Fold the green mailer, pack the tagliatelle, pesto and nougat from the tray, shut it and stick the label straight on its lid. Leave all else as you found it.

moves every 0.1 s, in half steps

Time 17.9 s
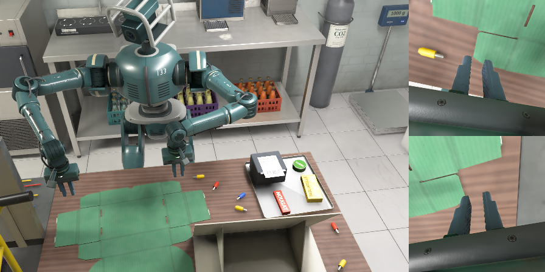C540 R373770486500600501402500479019e333694546 L474768507500600500402500481017e539712546

R500516500e496516498 L522530506502496499500
L510510503
L500500500500500500500
hold
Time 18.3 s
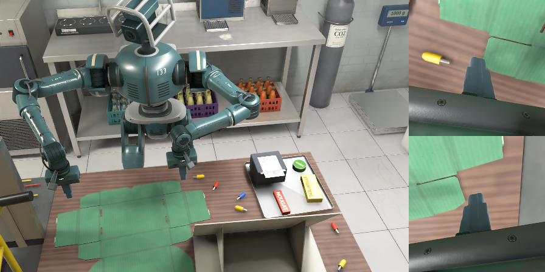C540 R373773486500600500402500479000e332696546 L478773508500600500402500479000e542714547

R500500500 L500502500
R503512498 L502512496
R508524494 L505524493
R511532491 L507530492
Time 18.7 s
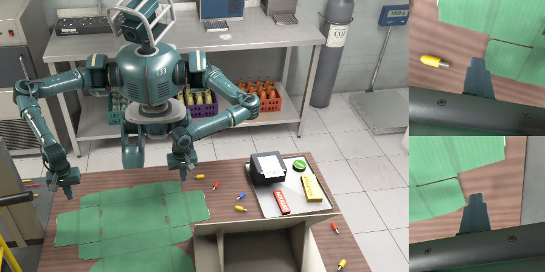C540 R373775486500600500402500479000e333697545 L478775508500600500402500479000e542715547

R511532491 L507530492
R511530491 L504530492
R509530493 L504530492
R508528497 L503528495
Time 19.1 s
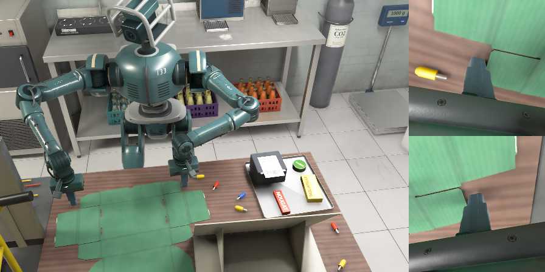C540 R376782484500600500402500479000e336700542 L479782506500600500402500479000e541718547

R502526499 L502526499
R500514500 L500518500
hold
hold
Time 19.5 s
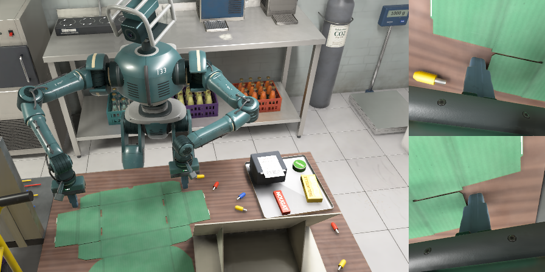C540 R376784484500600500402500479000e336701542 L480783506500600499402500479000e541719547

R504506502 L496510501
R510502503 L490502500
R517500505 L482500499
R522500506e509492495 L478500497
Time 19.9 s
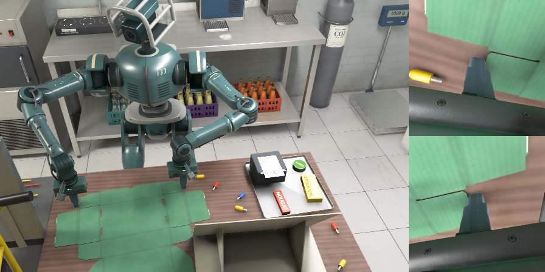C540 R378784484500600500402500479000e337701541 L478783506501600500402501479000e540719546

R515500503 L485500497
hold
hold
R510492523500502497500 L492492506500504503500
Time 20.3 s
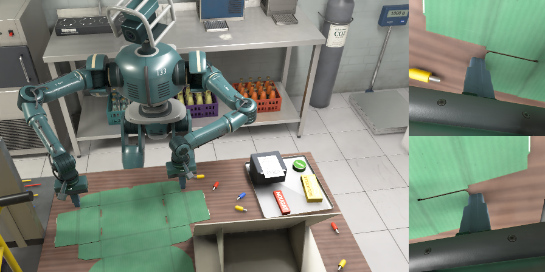C540 R378784485499600500402499480000e338700541 L477783506502600500402502479000e539719545

R509486544500506497500 L495486517500508503500
R508484562500508497500e461498531 L495482527498510504500
R510488574502510496500e454502539 L495486532499512506500
R509492579502512496500 L496488534499512506500
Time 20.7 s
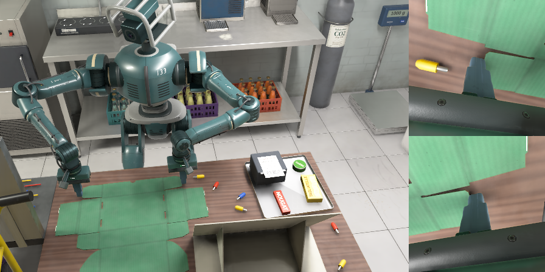C540 R378781497499600500401499486000e330699547 L478781511501600500401501486000e542717547

R509492579502512496500 L494490535500514503500
R510492571500510497500 L493490531500512503500
R512492557500508497500 L491490525500510503500
R516482536 L487480513
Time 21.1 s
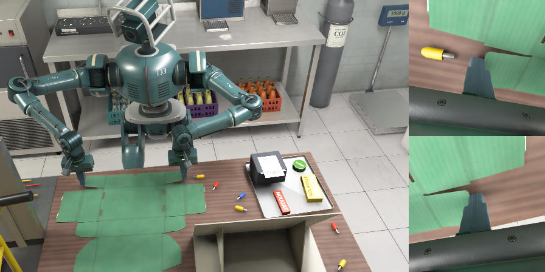C540 R378780510498600499400498493000e324699554 L479779517502600500400502493000e544717549

R521470517 L481468505
R525464506 L474464503
R524472504 L476472501
R494506502502500496500e495500507 L507504502e512496509
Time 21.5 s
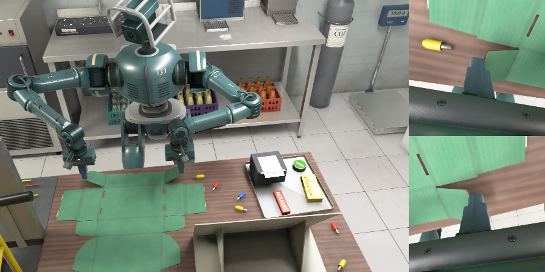C540 R381773511499600499400499493000e324696555 L476772517501600500400501493000e543714548

R462542500e484518515 L537540504
R463556498 L537554504
R484546500 L515548503
R507528499e501518494 L494528499
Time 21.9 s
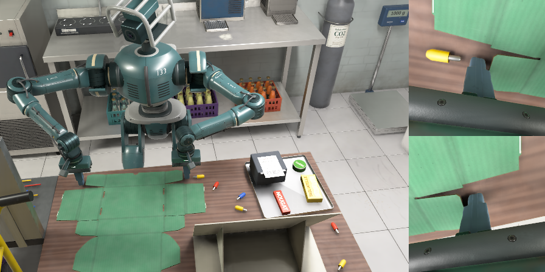C540 R376783511500600500400500494000e322700556 L481782518500600500400500493000e547717552

R518510501e504514492 L483510498
R518492501e504508492 L480492498
R516480500e505498493 L484480500
R518462501e504484499 L482462499
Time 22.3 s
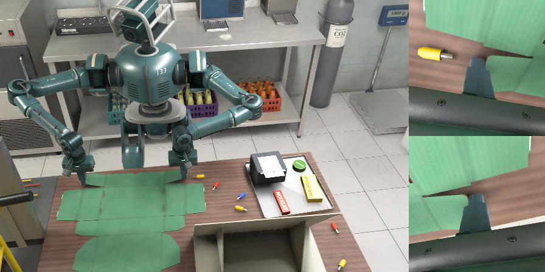C540 R379781511500600500400500494000e322702555 L478780517501600500400501493000e545717550

R527448502 L476448499
R542446502 L459446496
R556454504 L444454496
R571472506 L428472496
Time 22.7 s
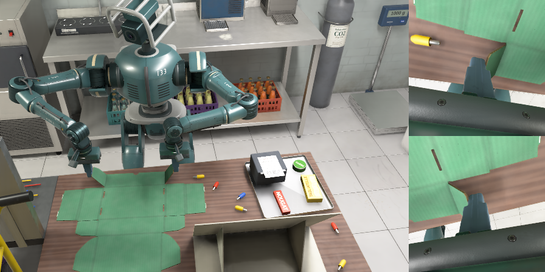C540 R386772511500600500400500494000e326697552 L471770517500600500400500493000e539713545

R581490505 L418490496
R585510505e557490450 L415510495
R579528504e560500450 L421528496
R562552502e555512457 L439554497
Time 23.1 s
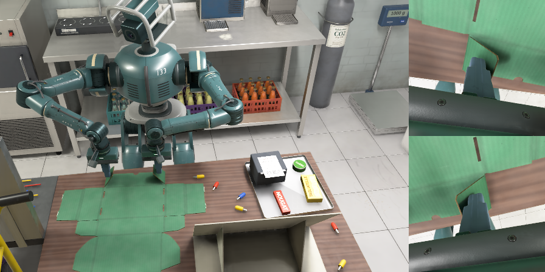C540 R405774513500600500400500494000e337696542 L452773515501600500400501493000e525713538

R541566501 L458568498
R521548501 L479548499
R506520501
hold
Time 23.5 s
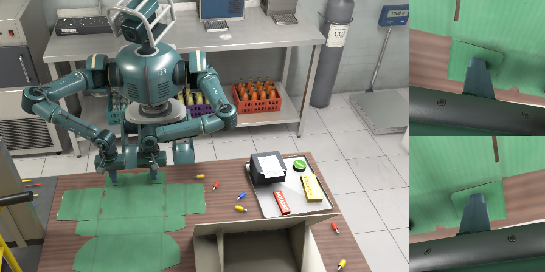C540 R409782513500600500400500494000e343699538 L448780515501600500400501493000e519718536

L499502498
R500498500 L500496500
R494472499 L506472498
R484442500 L516442498
R468418495 L533420497
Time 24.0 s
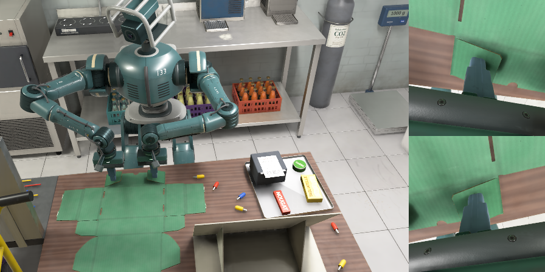C540 R408778512500600500400500494000e341697540 L449777515500600500400500493000e521715536

R455418487 L548416493
R445436462 L562436469
R439462436e481490518 L568464444
R442490416e498502501 L565492424
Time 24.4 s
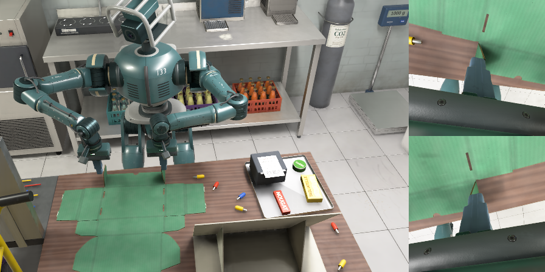C540 R397763505500600500400500494000e334693545 L461762509500600500400500493000e530709540

R452506406e513510487 L557508414
R460520404e526520475 L551520409
R466526402e535524467 L546526406
R468530401e543528464 L543530405
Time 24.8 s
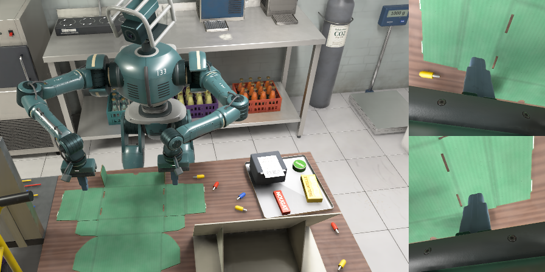C540 R388766485500600501400500494000e339697541 L473765491500600501400500493000e529711540

R468532401e552530462 L543532405
R468532401e562536459 L541532407
R470534404e572544459 L540534408
R480546416e578552464 L531546420
